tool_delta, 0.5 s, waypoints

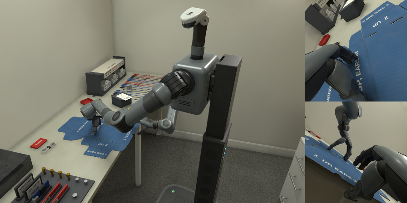R -97 842 1284, -68 70 21, -67 -71 21, 62, tips 17 7 124, 27 86 125, 6 86 125, -16 87 121. L -351 849 1298, -2 100 3, 1 3 -100, 96, tips 18 12 122, 29 -103 125, 6 -102 124, -18 -103 121. Base. Camera 865, 1 45 90, 100 -2 0

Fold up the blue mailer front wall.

R499510513501500500500t501500500i501500500m500500500r500500500 L501505519497502500486t498492502i500500500m500503503r500500500 B500500499
